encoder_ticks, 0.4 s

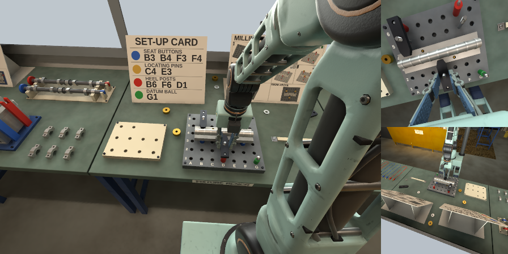R joints -18 9 -13 132 4 38 3, 367 37 86, 1 0 -100, -1 -100 0, 28. Torso joints 294. Base. Camera -4 139 625, 63 4 -77, 6 -100 0
1844,2156,1904,3554,2090,2479,2086,28,294,0,0,2048

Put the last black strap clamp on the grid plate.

1844,2154,1904,3553,2089,2481,2083,43,294,0,0,2048
